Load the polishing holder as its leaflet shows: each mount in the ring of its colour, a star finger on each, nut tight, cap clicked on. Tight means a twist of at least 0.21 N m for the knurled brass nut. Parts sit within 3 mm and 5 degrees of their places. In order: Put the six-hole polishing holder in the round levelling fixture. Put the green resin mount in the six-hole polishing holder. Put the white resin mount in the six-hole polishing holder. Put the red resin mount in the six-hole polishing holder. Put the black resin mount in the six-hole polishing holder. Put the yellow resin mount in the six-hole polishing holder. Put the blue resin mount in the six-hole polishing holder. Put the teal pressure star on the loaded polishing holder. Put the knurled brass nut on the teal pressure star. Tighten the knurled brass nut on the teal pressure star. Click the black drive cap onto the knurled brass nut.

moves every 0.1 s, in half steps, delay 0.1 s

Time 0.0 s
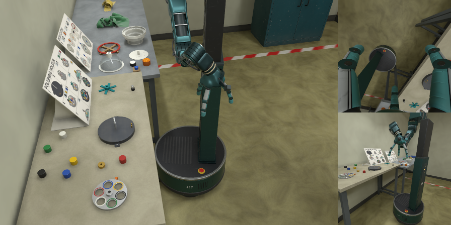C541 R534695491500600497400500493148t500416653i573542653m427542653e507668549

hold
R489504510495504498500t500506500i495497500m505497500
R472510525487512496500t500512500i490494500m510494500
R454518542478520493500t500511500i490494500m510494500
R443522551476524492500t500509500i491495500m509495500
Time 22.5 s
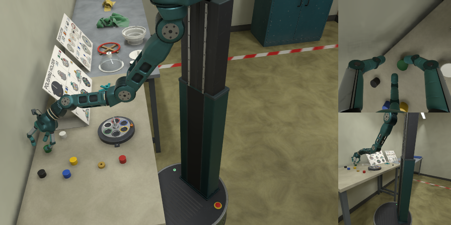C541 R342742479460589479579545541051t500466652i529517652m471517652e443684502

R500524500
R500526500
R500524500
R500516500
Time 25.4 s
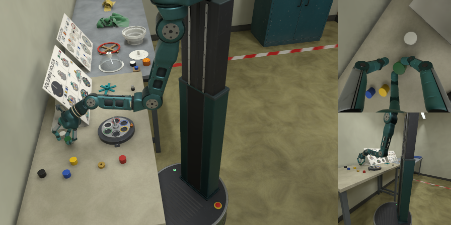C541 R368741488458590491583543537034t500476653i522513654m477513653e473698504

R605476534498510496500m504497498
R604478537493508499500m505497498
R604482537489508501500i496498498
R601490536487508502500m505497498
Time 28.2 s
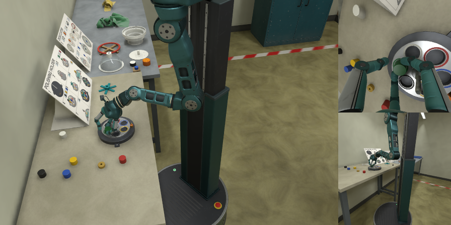C541 R410743503457589488586545523033t500476653i522512652m479512652e515698500

R491490496506498472500
R492486497509500464500m509495497
R493488499509502464500
R496496500506502477500
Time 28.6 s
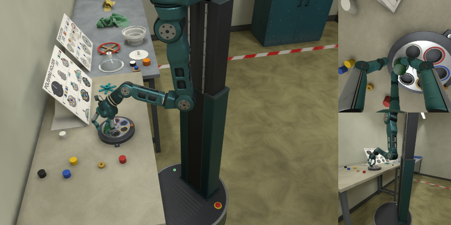C541 R409741503474596492593527525033t500476653i522513653m478512653e507699503

R497502499502500490500i490494497
R502504499
hold
Ri490494496m510494496
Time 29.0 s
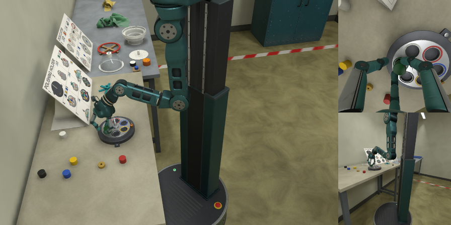C541 R409741503481598494595520525033t500476653i521512653m478513653e501700504

hold
hold
R501498502499500507500
R502496504500500513500i490494495m510494495
R504498503502500513500
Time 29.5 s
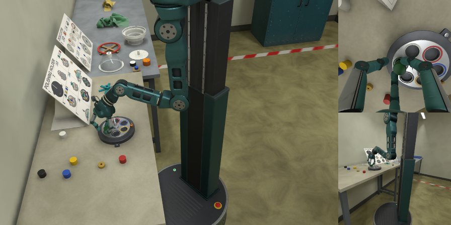C541 R409741503478597494594523525033t500476653i521512653m478513653e504700504

R502502499m511494495
R499506498
R497508499
R498510501
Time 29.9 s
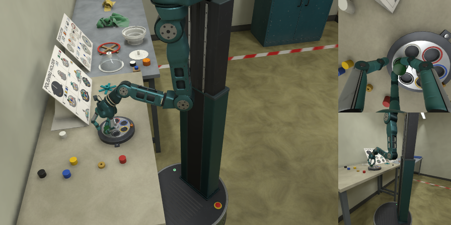C541 R409741503474596495593526525033t500476653i521512653m478512653e505700503

R500512500
R503510501i489494495
hold
Rm511494495
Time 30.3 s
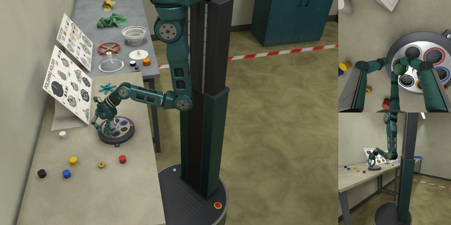C541 R409743503474596494593526525032t500476653i521512653m479512652e506699503

hold
Rt500497500i492495495m509495496
Rt500492500i497498496m503498497
Ri498499496m502499497
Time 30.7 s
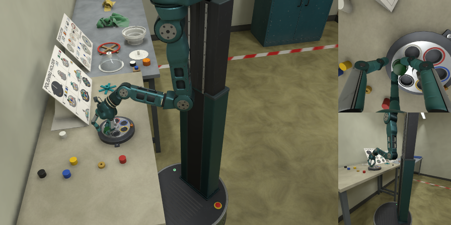C541 R409743503474596494593526525034t500474653i522513652m479512652e506699503

Ri499499497m501499497
R500500500i499500498m500500498
Ri500500499m500500499
R497496499i501501500m499501500
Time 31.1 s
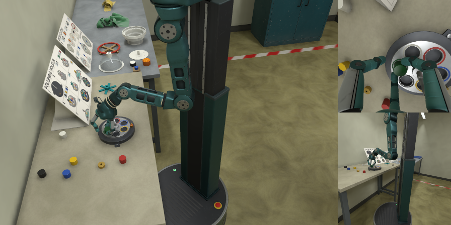C541 R409744503474597494593526525040t500468653i523513649m477513650e506699503

R489484501i502501501m498501501
R477472498501498502500i502501502m498501502
R450480494505486504500i503502502m497502502
R428496487509472509500i503502502m497502502
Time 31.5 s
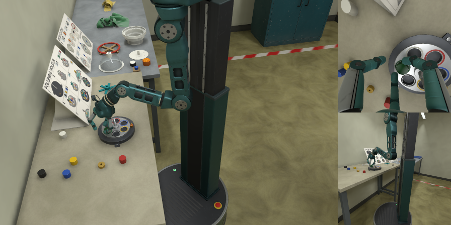C541 R406740503474596495593527527043t500468653i525514651m475514651e503700504

R417506482513466512500
R419506478514464513500
R426504477515464512500
R433500478517468511500
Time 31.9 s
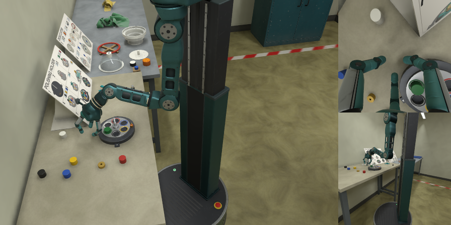C541 R388741498466594497579530553047t500468653i527516652m473516653e486700505

R445498485518474509500
R460498491518482504500
R467498497516486501500
R470498498515486499500
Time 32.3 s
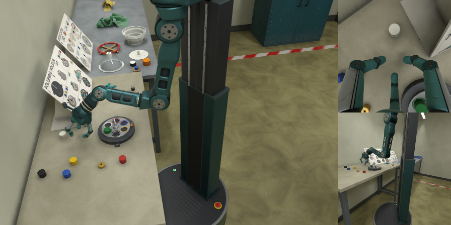C541 R379741496463593502570526567047t500468653i527516652m473516653e479699505

R469496500515486499500
R470498502514486497500
R469500505513486495500
R470500507515486495500
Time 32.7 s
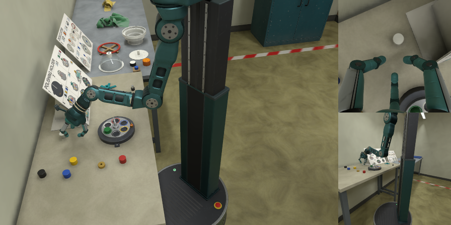C541 R372741496464593508563518576047t500468653i527516652m473516653e471697505

R471498508515486495500
R471498510514486493500
R471500510514486493500
R472500512514486493500
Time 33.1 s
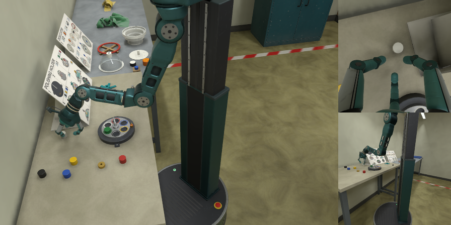C541 R366741498467593515555506583047t500468653i527516652m473516653e462694505

R472500512512486492500
R472500512512486492500
R475502513513484491500
R473502514513484491500
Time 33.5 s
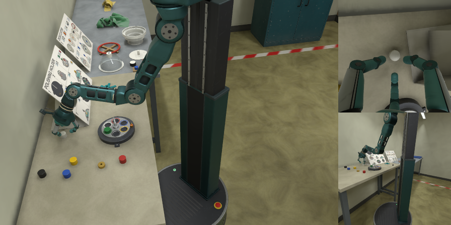C541 R361741501470593520546496588047t500468653i527516652m473516653e453690505

R469504518517482489500
R465504520516480487500
R475502513511486490500
hold
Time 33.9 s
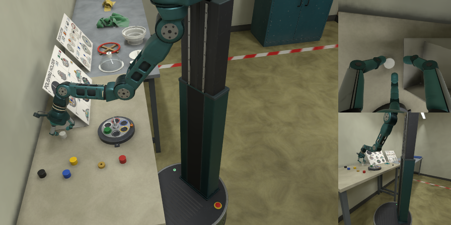C541 R354742504474593527533482593047t500468653i527516652m473516653e443684505

hold
hold
hold
R500508500t500499500i502501500m498501500
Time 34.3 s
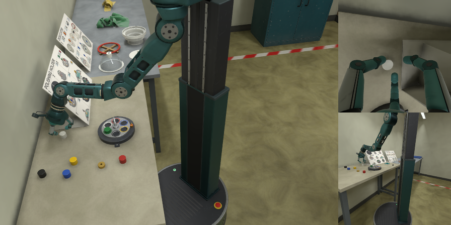C541 R354741504475593527533481593047t500468653i527516652m473516653e440682505

R500516500
R503524501t500499500
R503524501
R503522501
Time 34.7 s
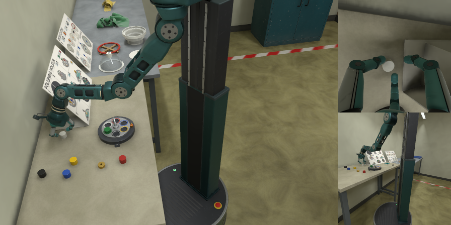C541 R354746505475593528533481593050t500467653i529517652m471517653e440682505

R500516500
hold
R499504498
hold
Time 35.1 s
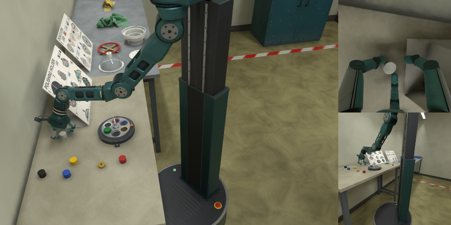C541 R354748505475593528533481593050t500467653i529517652m471517653e440682505

hold
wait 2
Rt500506500i496498500m505497500
hold
Rt500506500i496498500
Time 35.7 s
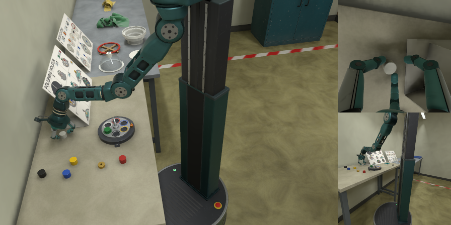C541 R354748504475593527533481593046t500470653i528516652m473516653e440681505

Rt500505500i496498500m505497500
Ri496498500
Ri496498500
Rt500506498i494497498m507496497
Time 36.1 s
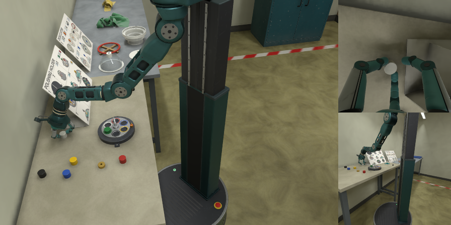C541 R354748504475593527533481593036t500474653i523513652m477514653e440681505

Rt500515494i485491493m518490491
R506492499t500518492i481489490m522487488
R518478495t500514493i490494494m517490491
R545472491494498505500t500510496i501500500m513492494
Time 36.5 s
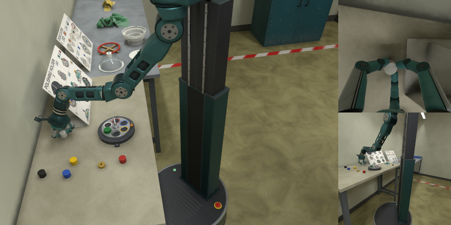C541 R356746504475593527533482593022t500477652i508504645m478513652e442683505

R575476484483494511500t500506497i508505504m510494496
R604480483476492515500t500505498i509505505m508496497
R613480483472492516500t500505498m507496497
R613476496477494512500t500507497i501501500m509495496
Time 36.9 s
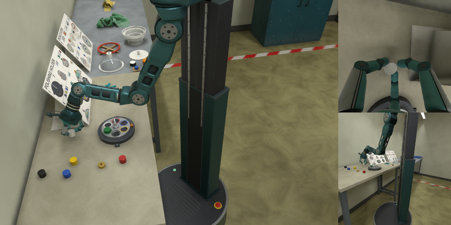C541 R374741501465593512529499596029t500475652i516509650m478513652e464695507

R606470513488496504500t500509496i497499498m511494495
R597466531504498495500t500510496i496498498m512493495
R593466547519502488500t500511496i495497498m514492494
R589476556526504485500t500512495i495497497m516491492
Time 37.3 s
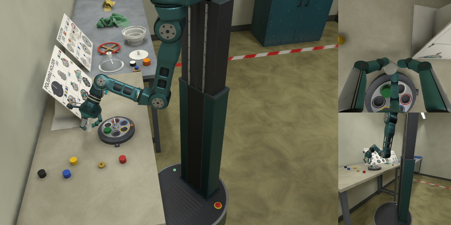C541 R394735506465593512528498596026t500476652i513507648m478513652e482700507

R585494557528504484500i496498498
R571514547522502486500t500511496i499500500m515492494
R543532527513502491500t500510496i501501501m514492494
R518534513i502501501m513493494
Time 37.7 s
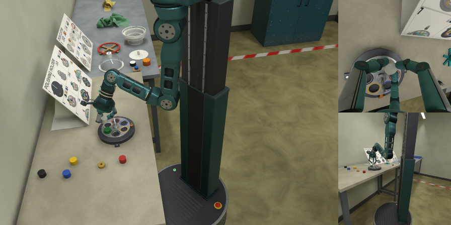C541 R408736516473593526529482594024t500476652i510506646m478513652e490700505

R505520504t500509497i503501502m512493495
Rt500508497m511493495
Ri502501501
R500500500i502501501m510494496
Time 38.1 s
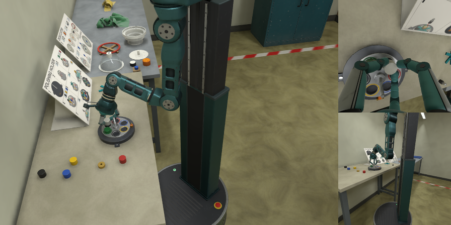C541 R409739517474593527529481594026t500476652i512507648m478513652e491700505

R499504498t500507497i503502500m509495496
R499508498i502501501
R499510498i501501500
R499508498t500510497i497499499m513493495
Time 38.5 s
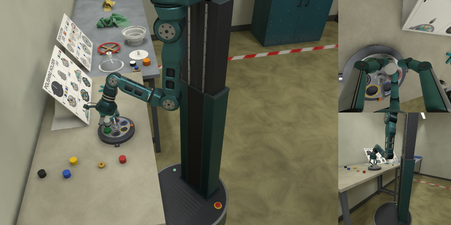C541 R409740516474593527529481594028t500476652i515508649m478513652e491700505

R500508500t500511496i495497498m515492494
R500508500t500512495m515491493
R500510500t500511496i498499499m514492494
R500512500t500509496i502501500m512493495
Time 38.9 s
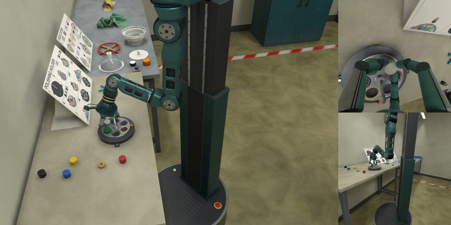C541 R409742516474593527529481594024t500476652i511506647m478513652e492700505

R500512500t500507497i504502502m510494496
Rt500506498i505503503m508495497
Ri503502501m510494496
Rt500508497i500500499m511494495
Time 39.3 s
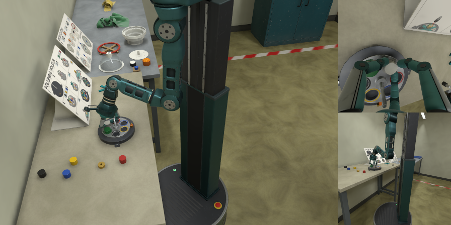C541 R409743516474593527529481594028t500476652i514508649m478513652e492700505

Ri499499499
Rt500504499m505497498
Rt500499500i501500501m500500501
Ri502501501m499500500
Rt500498500i503502501m499501500
Rt500498500i503502501m498501500
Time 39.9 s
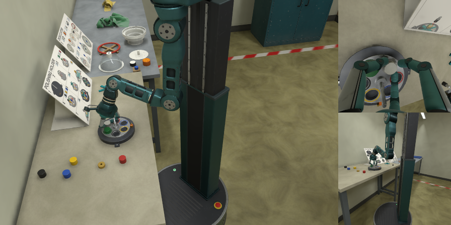C541 R408743516474593527529481594030t500475652i515509649m477513652e492700505

Rt500497500i503502500m497502500
Rt500493500i508504501m494503500
Rt500492500i509505502m493504500
Rt500492501i508505503m493504501
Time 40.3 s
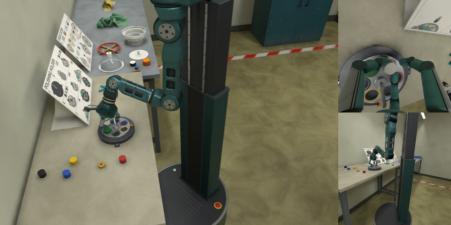C541 R408743516474593527529481594040t500471651i522513650m474515651e492700505

Rt500493501
R500492500t500496501i503502501m498501501
R500472500t500501500i497498499m502499500
R501444497498500501500t500508498i491495496m510494497
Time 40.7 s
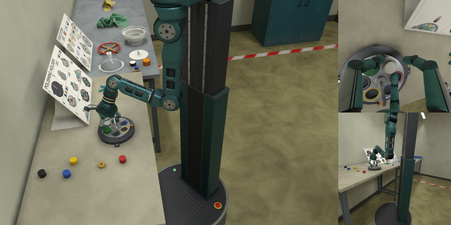C541 R408741516474593527529481594049t500466652i527515652m471517652e491700505

R506420490495500503500t500515496i483490493m518490493
R513416473488498504500t500499501i504502501m499501501
R526426449481498507500
R535452428475498508500
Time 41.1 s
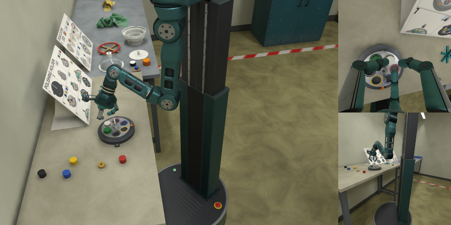C541 R411725511470594519528490595037t500471651i522513651m477513651e490700505

R542482416470496507500
R542508411467496506500i502501501
R540524415469496505500
R537534418470496499500
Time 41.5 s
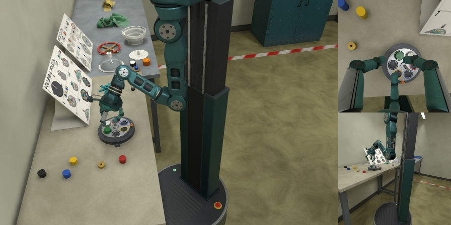C541 R420724493466594498526511596047t500468652i528516652m473516652e503700504

R536538421470496490500
R534542422471496483500
R534544422470496481500
R534546422472496481500
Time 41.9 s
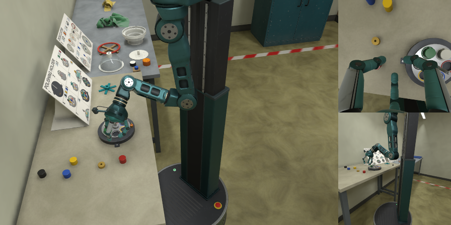C541 R426732478474595481526525593047t500468652i528516653m473516652e509699504

R535544424477496481500
R531538433483496484500
R525530447487498488500
R514518466490500494500
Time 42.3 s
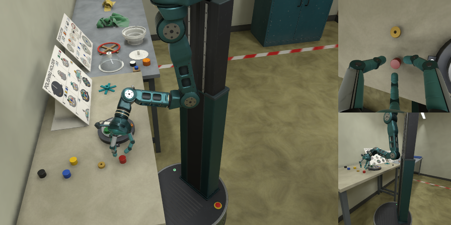C541 R434741462488593466528536589047t500468652i528516653m473516652e511699508

R506508486
hold
hold
hold
R500506500t500498500i501501500m498501500
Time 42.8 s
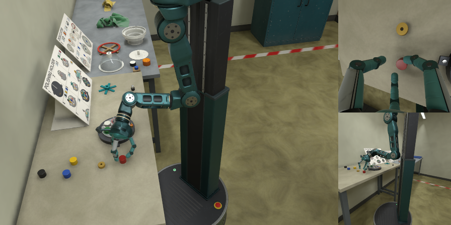C541 R435742460489593464528538588047t500468652i528516653m473516652e512698508

R500514500
R500522500
R500524500
R499520498
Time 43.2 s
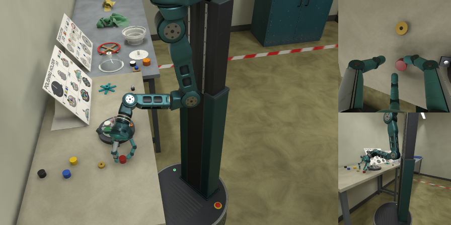C541 R435744460489593464528538588050t500467652i529516653m471517652e512698508

R500516500
R498510501
hold
hold
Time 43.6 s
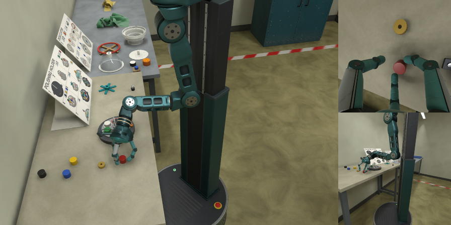C541 R435748460489593464528538588050t500466652i529517653m471517652e511698508

hold
Rt500505500i495497500m504498500
Rt500510500
Rt500504500m504498500
Rt500505500i495497500m504498500
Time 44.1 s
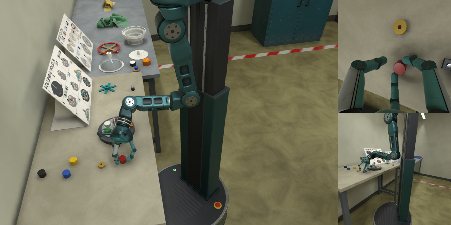C541 R435748460489593464528538588040t500474652i524514653m474515652e511698508

Rm504498500
Rm504498500
Rt500504498i493496497m507496497
Rt500510495i485492492m514492493
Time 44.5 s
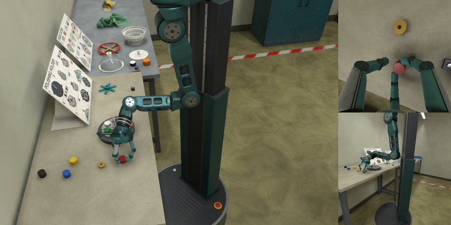C541 R435748460489593464528538588034t500476652i522513653m477513653e511698508

R500490504t500512494i482489490m518490491
R499470512t500508496i484490491m516491492
R493452530505506502500t500504499i483490492m516491492
R489442557510518506500t500500501i484491492
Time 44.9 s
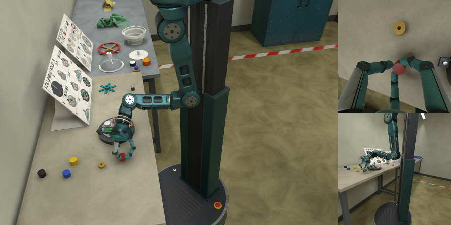C541 R434742463487593465529537588025t500487647i520512651m478513652e512698507

R485440575515524508500t500499501i485491493m515491493
R483442581517526511500t500498501i486492494m514492494
R481448577521526514500t500489505i501500501m501499501
R481454573523526515500
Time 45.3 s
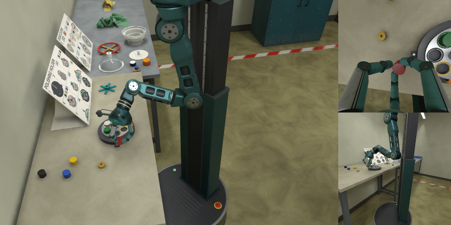C541 R431732477477594476540531586026t500486648i521512652m478513652e515698505

R478456576520526512500i500500501m502499501
R472456586513526509500m503498500
R469460597504526503500m504498499
R465470603492524497500m504498499
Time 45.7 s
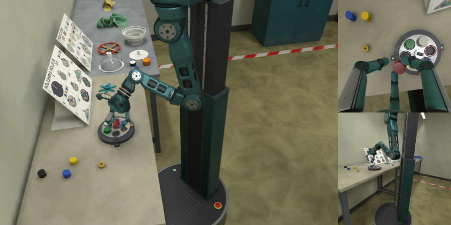C541 R425722496466594493555526579034t500476652i523513653m478513653e513698500

R467490607483522493500i497498499m504498499
R469514606475520490500
R475544591473518491500i496498498
R484572565476516492500m504498498
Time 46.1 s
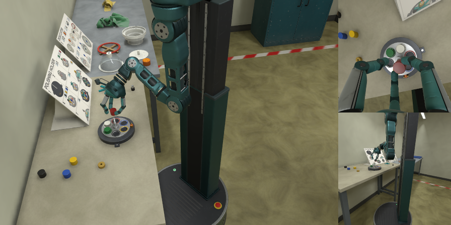C541 R418724517470594482567534566034t500476652i523513653m478513653e497700502

R492580533482512496500i495497498
R498570510m505497498
R502546499
R501522497i494497498m505497498
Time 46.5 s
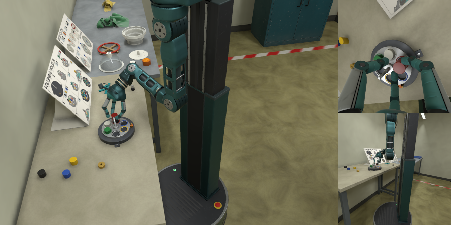C541 R417738521471592475571538559033t500476652i523513653m478513653e496700502

hold
hold
Ri494496498
R500502500i493496498m505497497
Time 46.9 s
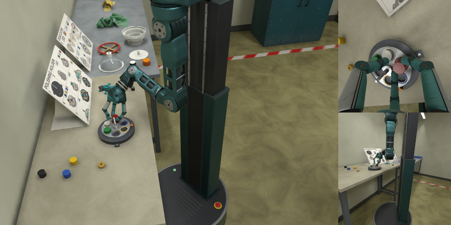C541 R417739521471593476571538559033t500476652i522513653m478513653e496700502

R502506499503500501500
R502508499
R500508500i493496497
R500508500m506496498
